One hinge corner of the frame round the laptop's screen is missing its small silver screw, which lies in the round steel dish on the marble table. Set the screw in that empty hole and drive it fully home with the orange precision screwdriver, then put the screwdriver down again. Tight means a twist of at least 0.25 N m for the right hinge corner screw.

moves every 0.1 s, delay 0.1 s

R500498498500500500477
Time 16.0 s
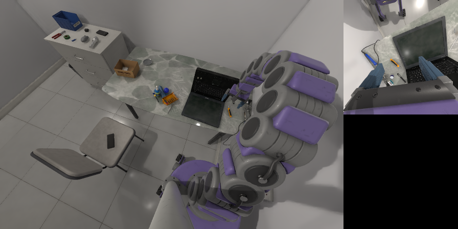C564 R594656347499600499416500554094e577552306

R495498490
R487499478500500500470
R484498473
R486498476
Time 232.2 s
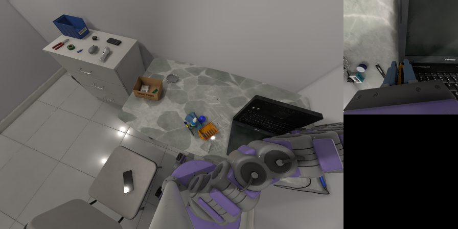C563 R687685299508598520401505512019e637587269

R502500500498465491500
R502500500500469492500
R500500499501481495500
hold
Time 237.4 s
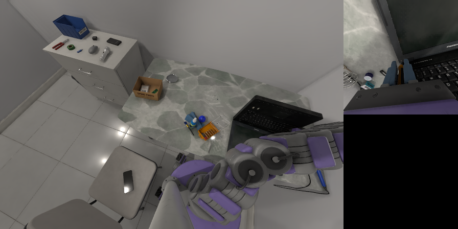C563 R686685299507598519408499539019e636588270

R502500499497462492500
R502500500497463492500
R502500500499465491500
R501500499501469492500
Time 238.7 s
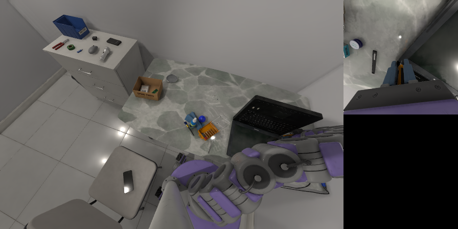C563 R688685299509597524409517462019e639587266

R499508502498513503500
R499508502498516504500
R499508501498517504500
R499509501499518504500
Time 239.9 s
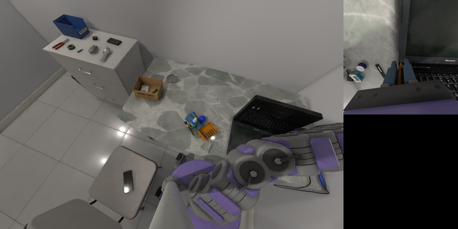C563 R687685299508598520402504518019e638588270

R499509501499508502500
R499509501499508502500
R499509501500508502500
R499509501500508503500
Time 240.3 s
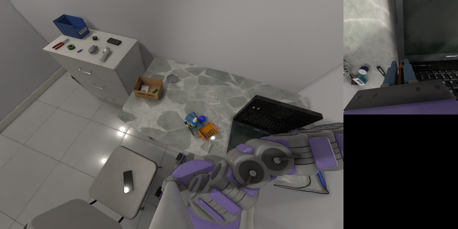C563 R687685299508598520404503527019e637588270

R499509501499508503500
R499509501499508502500
R499509501500508502500
R499509501500508502500
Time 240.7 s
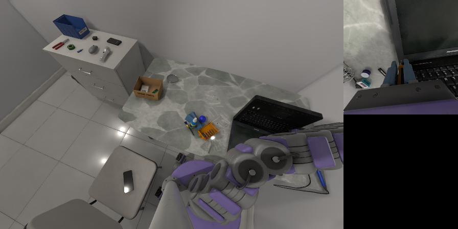C563 R687685299508598520407500537019e637589270

R499509501500508502500
R499509501500508502500
R499509502500507502500
R499509502499507502500
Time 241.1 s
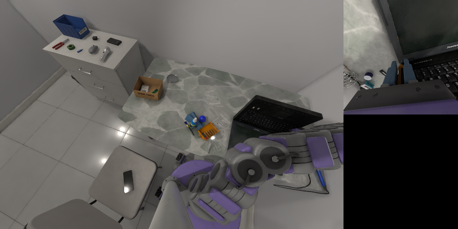C563 R687685299508598520411498546019e636589270

R499509502499508502500
R499509502500508502500
R499509501500507502500
R499509501500507503500
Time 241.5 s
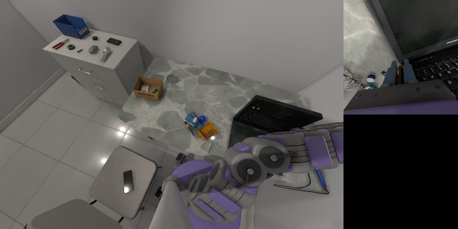C563 R687685300508598520416496554019e636589271

R499509502500508503500
R499509502500508502500
R499509502500508502500
R499508502500511503500
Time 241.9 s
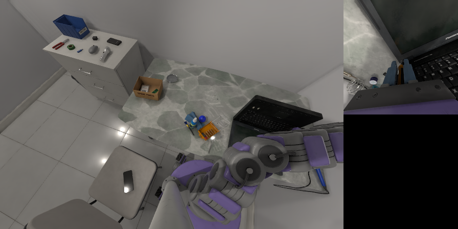C563 R686685300508598520421494561019e635590271

R499508502501515504500
R499509502501513504500
R499509502500509503500
R499509502500507502500
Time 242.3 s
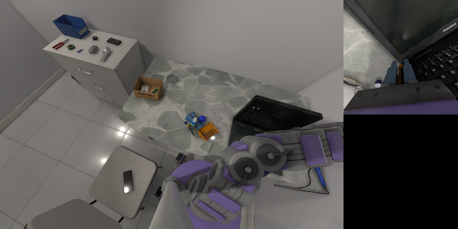C563 R686685300508598520432490573019e635591272

R499509502501506501500
R499509502501506502500
R499509502500506502500
R499509502500505501500
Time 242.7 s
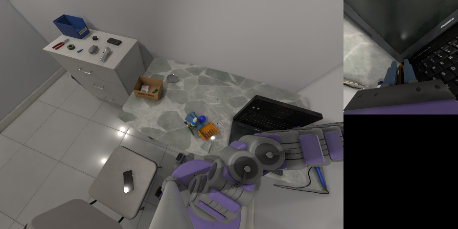C563 R686685300508598520438489578019e634591272

hold
R500509501500501501500
hold
hold
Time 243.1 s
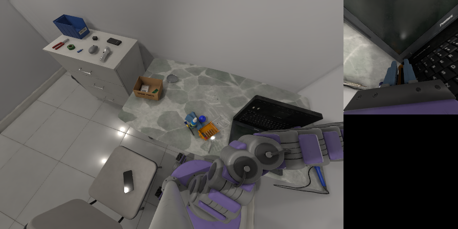C563 R686685300508598520441488580019e634591272

hold
hold
hold
R499504501
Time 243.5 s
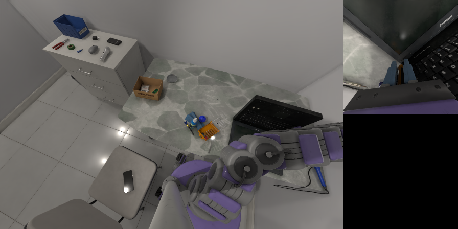C563 R686685300508598521441488580019e634591272

R499501500499499500500
R500500499498488498500
R501500498497476496500
R501500497497468494500
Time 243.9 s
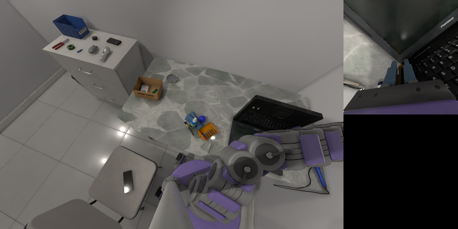C564 R685685300507598520435490575019e634590271

R502500498497464492500
R502500498496462492500
R502500499496461492500
R502500499497462492500
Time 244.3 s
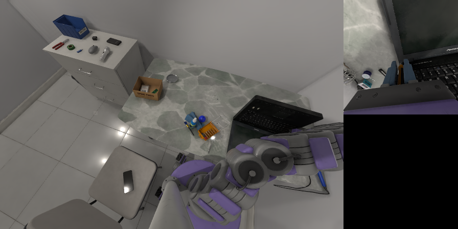C563 R686685299507598519405501532019e636588269

R502500499498463492500
R502500500499465492500
R502500500500469492500
R501500499500481494500
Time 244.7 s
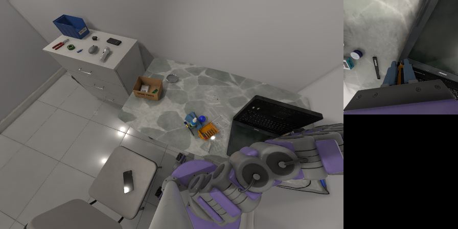C563 R687685299508597521403513478019e638587268

hold
R499500500500499499500
hold
hold
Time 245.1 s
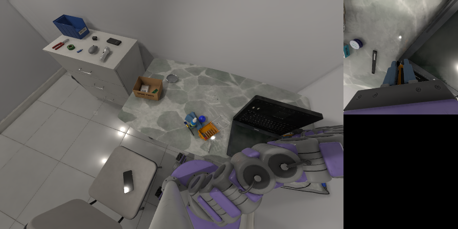C564 R688685298509597523409518462019e638586266

R500504501
R500508501500502500500
R500508502499507502500
R499508502498512503500
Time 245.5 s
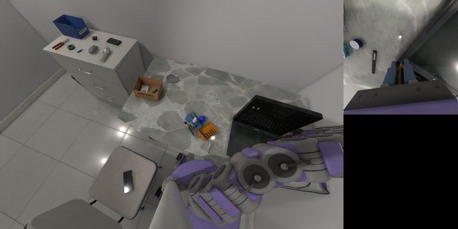C563 R688685299509597524409518463019e639587266

R499508502498516504500
R499508502498517504500
R499508501499518505500
R499509501500519504500
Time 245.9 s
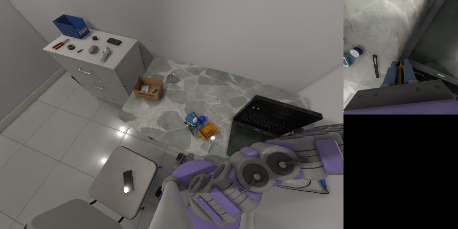C563 R688685299508598521402512481019e639587269

R499509501500520504500e496510507
R498509501500520504500e495510507
R499508501500515503500
R499509500500511502500
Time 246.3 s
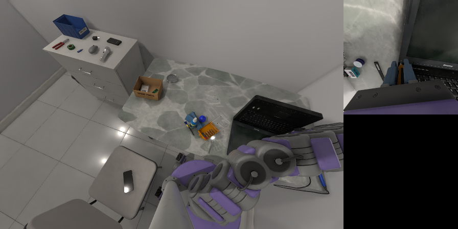C563 R688685299508598520401506508019e638588270

R499509500500509502500
R499508501500508502500
R499508501499508502500
R499508501499508502500
